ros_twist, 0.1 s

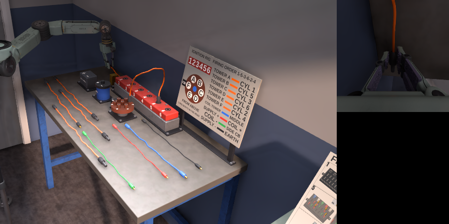R 860 131 57, 11 1 -99, -99 -8 -11, 18. Base. Camera 76 -1790 909, 47 73 -50, 86 -51 7

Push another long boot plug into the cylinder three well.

twist: {linear: {x: -0.216, y: 0.061, z: 0.155}, angular: {x: 0.00, y: 0.00, z: 0.00}}
gripper: {position: 0.000}
cmd_vel: {linear: {x: 0.000, y: 0.000}, angular: {z: 0.00}}
